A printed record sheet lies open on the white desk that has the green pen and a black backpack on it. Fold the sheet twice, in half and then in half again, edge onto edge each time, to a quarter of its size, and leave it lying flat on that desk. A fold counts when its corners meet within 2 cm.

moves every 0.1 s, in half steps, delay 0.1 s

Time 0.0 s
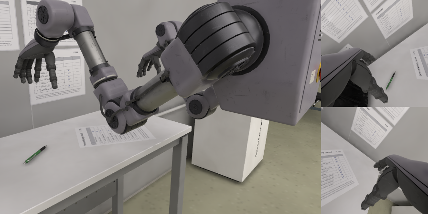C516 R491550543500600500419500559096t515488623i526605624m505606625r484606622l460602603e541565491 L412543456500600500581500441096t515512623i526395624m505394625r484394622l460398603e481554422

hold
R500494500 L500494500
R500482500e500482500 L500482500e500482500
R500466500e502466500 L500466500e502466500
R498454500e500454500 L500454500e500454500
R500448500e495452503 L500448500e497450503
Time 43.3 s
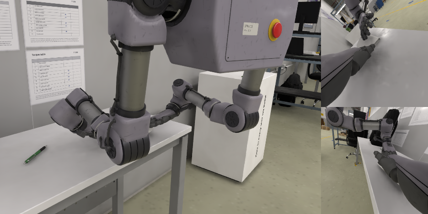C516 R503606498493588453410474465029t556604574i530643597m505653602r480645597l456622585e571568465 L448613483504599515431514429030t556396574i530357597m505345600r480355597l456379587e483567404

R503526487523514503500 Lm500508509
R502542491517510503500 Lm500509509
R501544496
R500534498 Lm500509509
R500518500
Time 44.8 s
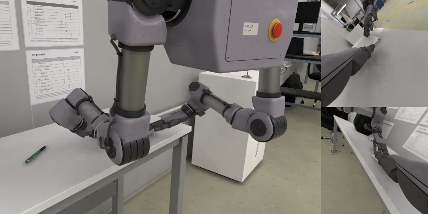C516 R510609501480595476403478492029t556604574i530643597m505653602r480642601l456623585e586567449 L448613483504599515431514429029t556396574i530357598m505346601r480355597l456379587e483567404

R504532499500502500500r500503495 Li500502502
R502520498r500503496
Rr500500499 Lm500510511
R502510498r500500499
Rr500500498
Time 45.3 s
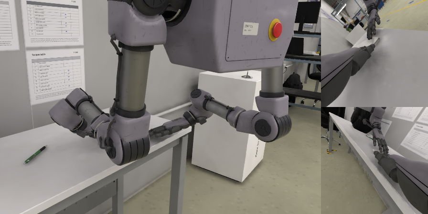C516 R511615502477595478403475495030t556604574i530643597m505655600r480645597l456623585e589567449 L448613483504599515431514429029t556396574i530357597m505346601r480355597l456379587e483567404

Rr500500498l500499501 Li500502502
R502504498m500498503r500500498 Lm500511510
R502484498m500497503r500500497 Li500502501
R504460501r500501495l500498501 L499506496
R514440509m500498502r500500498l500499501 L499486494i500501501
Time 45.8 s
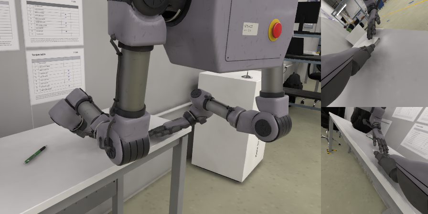C516 R511614502477595477403476495030t556604574i530643597m505654602r480646596l456622585e589567449 L448613483504599515431514429029t556396574i530357597m505346601r480355597l456379587e483567404

R531434520m500501499r500498503 L496464493
R548444531l500501499 L491446486i500499500
R560452540m500501499r500498504 L482434475i500499499m500498499
R562460542r500500501 L471442459i500499499m500493493
R559464536 L462452447m500492492
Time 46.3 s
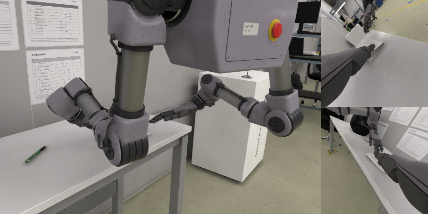C516 R521598508479595477403478496029t556604574i530643597m505653603r480644598l456622585e605564460 L446602479502599513431511429024t556396574i530358598m505356611r480355597l456379587e482567402

R535478521 L456458440m500494494l500499499
L459462443l500498498
L472476463m500499499
Ll500498498
hold
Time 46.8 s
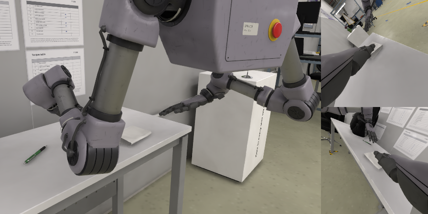C516 R529593513479595476403477496029t556604574i530643597m505653602r480645598l456622585e620555471 L436591466502599512431510429029t556396574i530357597m505347602r480355597l456377585e467565386

L503502503
hold
hold
R498500500 L500502498
R498500500 L500502498
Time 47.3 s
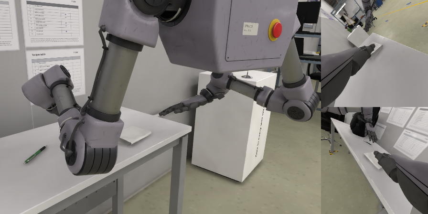C516 R529593513479595477403477496029t556604574i530643597m505653602r480645598l456622585e620555471 L436592466502599512431511429029t556396574i530357597m505347602r480355597l456377584e466565386

L498500498
hold
hold
hold
R471514478500490502500
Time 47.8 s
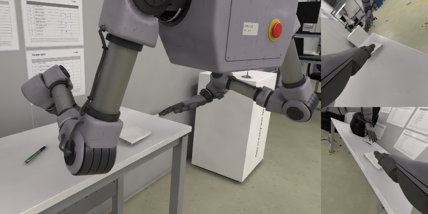C516 R529593513479595477403478496029t556604574i530643597m505653602r480645598l456622585e620556471 L436592466502599512431511429029t556396574i530357597m505347602r480355597l456377584e466565385

R441528453501480506500
R424532441499478506500
R426530442499478506500
R431530447501476506500
R431532447501476506500
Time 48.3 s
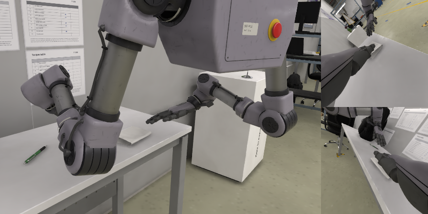C516 R514600502479594474406473481029t556604574i530643597m505653602r480645598l456622585e595566457 L436592466502599512431510429029t556396574i530357597m505347602r480355597l456377584e466565385

R434542449501478506500
R441550455501482504500
R466550475500490502500
R487546488500496502500
R500540498
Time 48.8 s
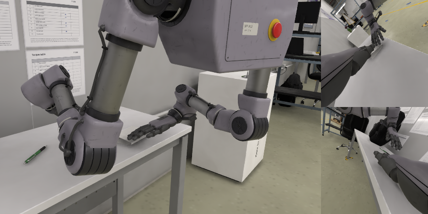C516 R499611490480593470412469464029t556604574i530643597m505653602r480645598l456622585e571567448 L436592466502599512431510429029t556396574i530357597m505347602r480355597l456377584e466565385

R500532500500500500500
R500518500
Rl500499502
Rr500497503l501498503
Rm500498502r500496504l501497504
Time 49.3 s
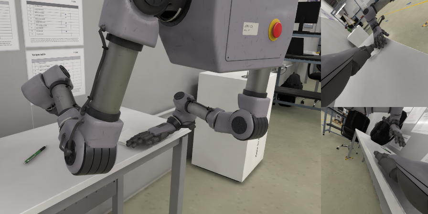C516 R498617490477593471413467463030t556604574i530643597m505655600r480647595l455624583e571567449 L436592466502599513431511429029t556396574i530357597m505347602r480355597l456377584e466565385

R502506500r501496505
Rm500498502l501496504 L501504504
Rm500498502r501496506l501496505 L507522531510498506500
Rr501495506 L513540561521496512500
Rm500498502l501496505 L517550572523496513500
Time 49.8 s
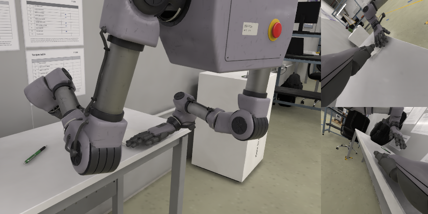C516 R498617490477593471413467463029t556604574i530643597m505653602r480647596l455623584e571567449 L436595471499598518431512428029t556396574i530357597m505347602r480355597l456377584e469565388

L514552566523496513500
Rm500499502r501494506l501495505 L509552549519498510500
L505550523510498506500
Rr501494506l501495505 L502540508
Rm500499501 L502534502
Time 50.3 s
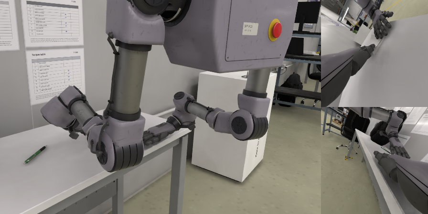C516 R498617490476593471413466463029t556604574i530643597m505653603r480645596l456622585e571567449 L438608484491594532432517429029t556396574i530357597m505347602r480355597l456377585e480567397

Rr501494506l501496505 L500530498
Rr501494507 L499528494
L501518494
Rm499500500
Rl501495505 Li500503504
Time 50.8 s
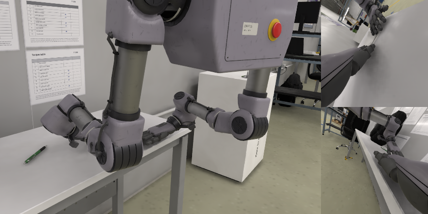C516 R498617490476593471413466463029t556604574i530643597m505653603r480645597l456622585e571567449 L438614484491594533432518429030t556396574i531354594m505347602r480355597l456377585e480567396

Li499504505
R506506499
R508496498m500500499r501494507 Li499505506
R508482498l501496505 L503504497
R513458501m500501499 L502492498i499506507
R519436510r500497502l500499501 L501476496
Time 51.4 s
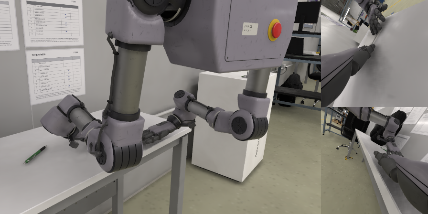C516 R498615490478593471413468463029t556604574i530643597m505653602r480642601l456619589e571567448 L438614484492594533432519429030t556396574i531354594m505347602r480355597l456377585e480567396

R532436524r500502497l499503497 L496450491i499505506
R547452537r499505494l499504495 L490432484i500501500
R556464543 L481432467i500497497
R561470544r500503497 L475442448
R561472544 L468452437i500497497
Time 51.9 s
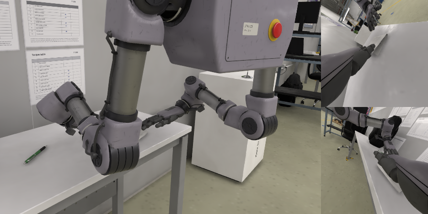C516 R508601497479593471412469463030t556604574i530643597m505654602r480643599l456621586e583568456 L436601480490594532432517429028t556396574i530360600m505347602r480355597l456377585e477567391

R556472543 L468460437
R535484527 L480476463
R512494510 L491492486
R500500500 L498500498
hold
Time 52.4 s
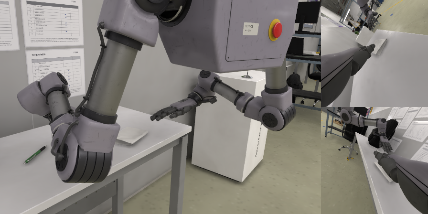C516 R520595505479593470412469464030t556604574i530643597m505654602r480645598l456622585e601564469 L430592468490594532432517429029t556396574i530357597m505347602r480355597l456377585e465563375

hold
hold
R502502502 L500500502
R503502503
L502500502
hold
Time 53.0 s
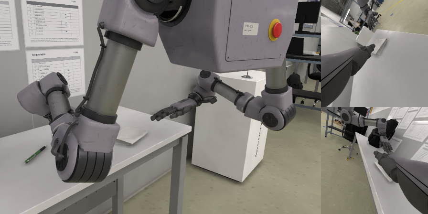C516 R520596506479593470412469464030t556604574i530643597m505654602r480645598l456622585e601564470 L430592468491594532432517429029t556396574i530357597m505347602r480355597l456377585e465563376

hold
hold
hold
hold
hold
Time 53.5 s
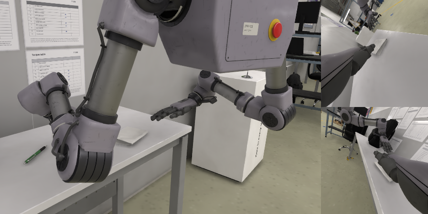C516 R520596506479593470412469464030t556604574i530643597m505654602r480645598l456622585e601564470 L430592468491594532432517429029t556396574i530357597m505347602r480355597l456377585e466563376

hold
hold
hold
hold
hold
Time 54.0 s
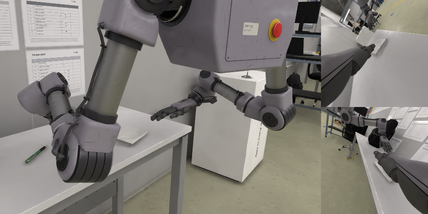C516 R520596506479593470412469464030t556604574i530643597m505654602r480645598l456622585e601564470 L430592468491594532432517429029t556396574i530357597m505347602r480355597l456377585e466563376

done
